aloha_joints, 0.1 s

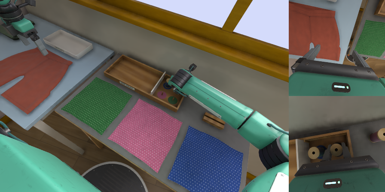R joints 89 23 -100 91 -124 69 -103, 713 -52 29, 54 1 -84, 1 -100 -1, 32. L joints -14 86 40 109 96 -116 19, 406 562 218, 0 0 -100, 0 -100 0, 110. Torso joints 521. Base. Camera 203 -83 609, 51 24 -83, 51 -86 6
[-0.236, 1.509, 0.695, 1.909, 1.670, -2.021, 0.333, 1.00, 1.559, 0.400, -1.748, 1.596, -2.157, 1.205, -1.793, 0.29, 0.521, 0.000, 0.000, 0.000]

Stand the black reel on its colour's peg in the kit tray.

[-0.237, 1.510, 0.694, 1.909, 1.671, -2.020, 0.333, 1.00, 1.559, 0.400, -1.749, 1.596, -2.157, 1.205, -1.793, 0.40, 0.521, 0.000, 0.000, 0.000]
